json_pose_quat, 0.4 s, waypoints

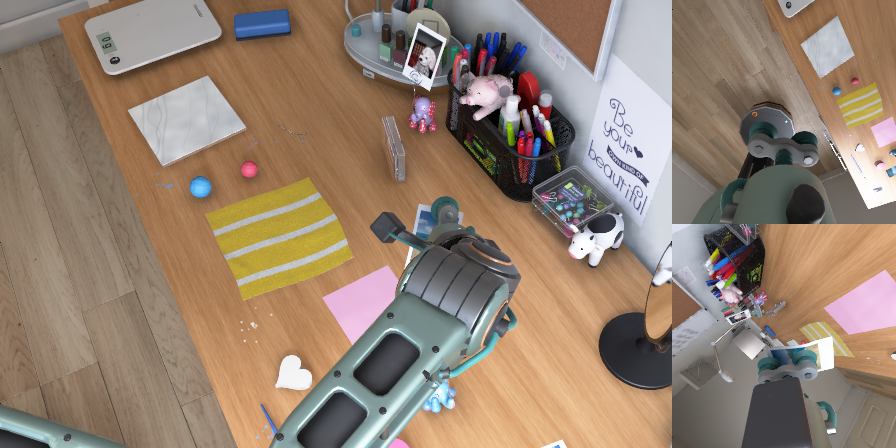R 497 -645 942, 73 35 -59, -64 6 -76, 0. L 556 -31 1125, 0 0 -100, 0 -100 0, 40. Camera -65 -769 1707, 55 25 -79, 33 -94 -7
{"right": {"position": [0.497, -0.645, 0.942], "rotation": [0.420, -0.663, 0.595, -0.172], "gripper": 0.000}, "left": {"position": [0.556, -0.031, 1.125], "rotation": [0.000, -1.000, 0.000, 0.000], "gripper": 0.040}}

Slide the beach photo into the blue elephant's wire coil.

{"right": {"position": [0.436, -0.681, 0.978], "rotation": [0.544, -0.716, 0.394, -0.192]}, "left": {"position": [0.556, -0.031, 1.124]}}
